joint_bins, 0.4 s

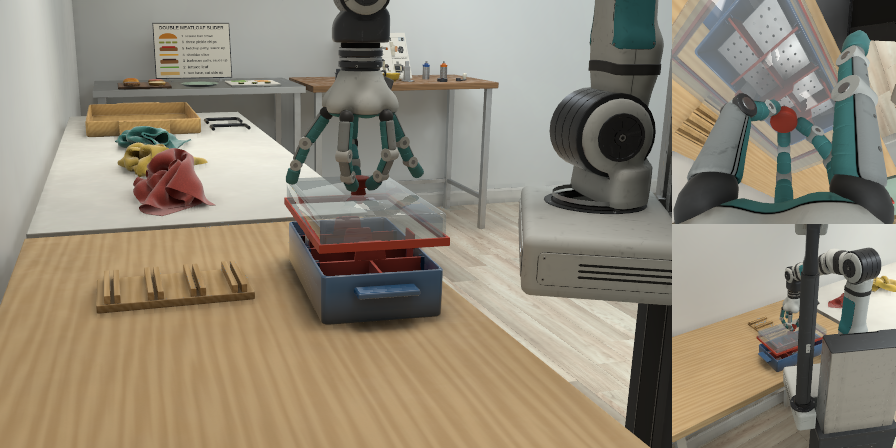R joints -21 -9 128 0 61 -93, 392 128 1040, 0 0 -100, -41 91 0, 28, tips 0 -21 147, 94 -31 143, 13 18 146, -14 19 147, -89 -29 145. Torso joints 632. Base. Camera 196 1197 1262, 20 -94 -26, -98 -21 0

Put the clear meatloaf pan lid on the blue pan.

127 130 130 126 124 131 21 128 128 128 128 128 128 128 128 128 128 128 128 128 128 128 128 128 128 128
